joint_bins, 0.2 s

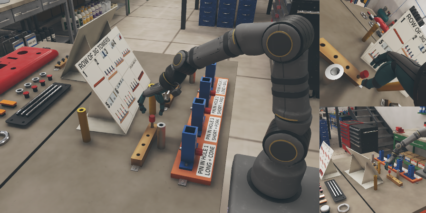R joints 15 6 -12 118 39 28 -57, 468 -136 979, 0 0 -100, 100 0 0, 47, tips 13 9 104, 18 69 105, 4 69 105. Torso joints 531. Base. Camera 220 636 1521, 23 -81 -54, -96 -27 0

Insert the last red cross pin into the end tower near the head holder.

128 128 128 128 129 128 127 148 128 128 128 128 128 128 128 128 128 128 128 128 128
